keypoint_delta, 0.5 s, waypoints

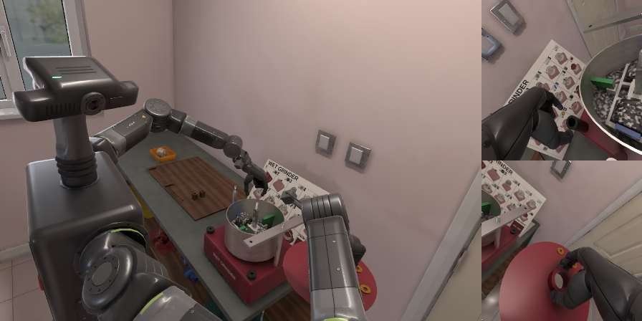R 246 470 459, 0 100 0, 80 0 60, 41, tips 14 17 124, 23 73 125, 6 74 125, -10 43 56, -22 42 51. L 110 588 939, 0 100 0, -100 0 -5, 29, tips 15 -16 124, 15 -77 125, 6 -44 74, -10 -40 66, -22 -39 59. Base. Camera 812, 4 43 90, 100 -8 0

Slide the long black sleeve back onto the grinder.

R500500500512499509488499491t502529492i498484496m499485495r500500500l500500500 L499545500495500501504501501t499500500i500500500m500500499r500500500l500500500 B500500500
